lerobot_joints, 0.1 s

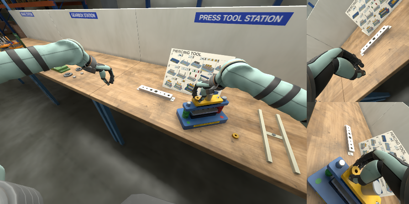R joints 80 49 -56 93 93 -79 50, 577 -82 167, -2 2 -100, 83 56 -1, 21, tips 13 23 104, 20 56 105, 5 57 105. L joints 95 93 -82 100 113 -61 32, 542 363 223, 0 0 -100, -97 26 0, 5, tips 13 -30 105, 20 -48 105, 5 -48 105. Torso joints 246. Base. Camera 142 22 517, 70 20 -68, 24 -97 -3
{"right_j1.pos": 80.2, "right_j2.pos": 49.2, "right_j3.pos": -56.1, "right_j4.pos": 93.3, "right_j5.pos": 93.3, "right_j6.pos": -79.0, "right_j7.pos": 50.0, "right_grip.pos": 26, "right_thumb_x.pos": 13.2, "right_thumb_y.pos": 22.9, "right_thumb_z.pos": 104.0, "right_index_x.pos": 19.6, "right_index_y.pos": 56.5, "right_index_z.pos": 105.1, "right_middle_x.pos": 5.1, "right_middle_y.pos": 56.9, "right_middle_z.pos": 104.8, "left_j1.pos": 94.9, "left_j2.pos": 93.1, "left_j3.pos": -82.4, "left_j4.pos": 100.0, "left_j5.pos": 113.0, "left_j6.pos": -60.8, "left_j7.pos": 31.6, "left_grip.pos": 7, "left_thumb_x.pos": 13.0, "left_thumb_y.pos": -30.5, "left_thumb_z.pos": 104.7, "left_index_x.pos": 20.3, "left_index_y.pos": -48.4, "left_index_z.pos": 105.3, "left_middle_x.pos": 5.3, "left_middle_y.pos": -48.3, "left_middle_z.pos": 105.2, "t1.pos": 246.1, "forward.pos": 0.0, "left.pos": 0.0, "turn_left.pos": 0.0}

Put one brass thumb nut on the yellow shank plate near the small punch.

{"right_j1.pos": 82.0, "right_j2.pos": 49.4, "right_j3.pos": -58.8, "right_j4.pos": 95.4, "right_j5.pos": 89.2, "right_j6.pos": -81.8, "right_j7.pos": 63.9, "right_grip.pos": 9, "right_thumb_x.pos": 13.3, "right_thumb_y.pos": 23.9, "right_thumb_z.pos": 104.0, "right_index_x.pos": 19.6, "right_index_y.pos": 56.0, "right_index_z.pos": 105.1, "right_middle_x.pos": 5.1, "right_middle_y.pos": 56.4, "right_middle_z.pos": 104.8, "left_j1.pos": 94.9, "left_j2.pos": 93.0, "left_j3.pos": -82.4, "left_j4.pos": 100.0, "left_j5.pos": 112.9, "left_j6.pos": -60.9, "left_j7.pos": 31.6, "left_grip.pos": 7, "left_thumb_x.pos": 12.9, "left_thumb_y.pos": -29.9, "left_thumb_z.pos": 105.0, "left_index_x.pos": 20.2, "left_index_y.pos": -49.3, "left_index_z.pos": 106.1, "left_middle_x.pos": 5.3, "left_middle_y.pos": -48.4, "left_middle_z.pos": 105.8, "t1.pos": 246.0, "forward.pos": 0.0, "left.pos": 0.0, "turn_left.pos": 0.0}
